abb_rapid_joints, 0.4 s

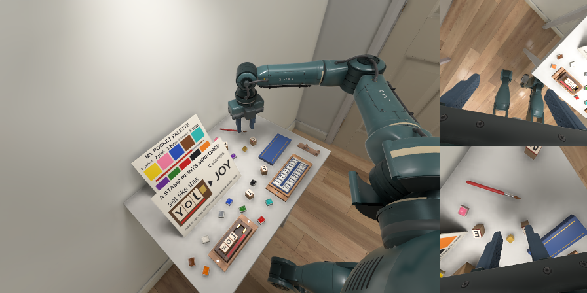R joints 99 87 -100 97 -89 88 -113, 386 -502 82, 1 1 -100, -84 -54 -1, 39. L joints 117 39 -92 107 -65 98 -110, 394 134 252, 0 0 -100, 0 -100 0, 110. Torso joints 320. Base. Camera 291 24 623, 23 -59 -77, -96 -26 -8
T_ROB_R: MoveAbsJ [98.7,87.0,-100.1,97.3,-89.4,88.2,-112.6], vmax, fine, tool0;
T_ROB_R: g_MoveTo 38.8;
T_ROB_L: MoveAbsJ [117.3,38.6,-92.2,107.5,-65.0,97.6,-109.8], vmax, fine, tool0;
T_ROB_L: g_MoveTo 110.0;
Set_torso [320.0];
Set_base [0.0,0.0,0.0];

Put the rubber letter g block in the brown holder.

T_ROB_R: MoveAbsJ [102.0,82.6,-108.9,71.5,-86.2,83.4,-98.6], vmax, fine, tool0;
T_ROB_L: MoveAbsJ [117.7,38.5,-92.7,107.4,-64.8,97.3,-110.0], vmax, fine, tool0;
